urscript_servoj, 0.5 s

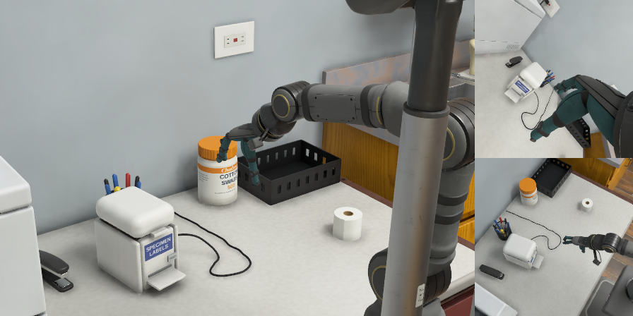R joints -4 -18 3 121 1 31 -2, 451 57 342, 15 -1 -99, 98 13 15, 81, tips 13 -10 103, 18 89 104, 3 90 105. Torso joints 518. Camera -560 785 920, 74 -53 -41, -58 -81 1
servoj([-0.0619, -0.3109, 0.0479, 2.1077, 0.0097, 0.5482, -0.0297])
rq_move(0)
set_thumb([0.013, -0.010, 0.103])
set_index([0.018, 0.089, 0.104])
set_middle([0.003, 0.090, 0.105])
set_torso([0.518])

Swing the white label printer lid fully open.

servoj([-0.1773, 0.0533, -0.0022, 2.3409, -0.0018, -0.3396, -0.0259])
